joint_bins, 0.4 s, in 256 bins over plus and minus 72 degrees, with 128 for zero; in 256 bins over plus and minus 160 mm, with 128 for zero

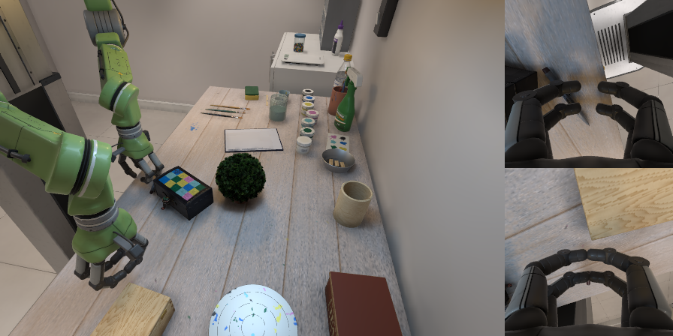R joints 19 -30 37 80 141 109 -124, 328 -298 55, -6 -5 -100, -35 -94 6, 0, tips 18 -8 130, 18 5 130, -18 6 130, -18 -7 130. L joints -56 -36 34 81 29 -95 65, 207 10 12, 0 0 -100, -95 33 0, 21, tips 18 19 131, 18 -18 131, -18 -18 131, -18 19 130. Torso joints 826. Camera 619 -521 533, -13 77 -63, 98 18 2

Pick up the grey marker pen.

128 124 127 131 129 125 130 31 128 118 130 128 141 129 128 141 129 128 115 129 133 122 130 133 129 126 130 48 128 129 128 128 126 128 128 126 128 128 129 128 128
